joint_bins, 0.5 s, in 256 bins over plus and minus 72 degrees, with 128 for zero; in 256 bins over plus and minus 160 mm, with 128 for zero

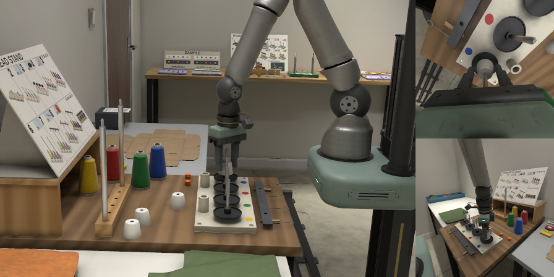R joints 18 23 24 135 -22 25 -106, 393 27 872, 0 0 -100, 75 67 0, 50. Torso joints 518. Camera 442 1478 1353, 1 -96 -27, -100 -1 2

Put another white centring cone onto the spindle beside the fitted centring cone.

135 121 136 126 136 138 120 117 128
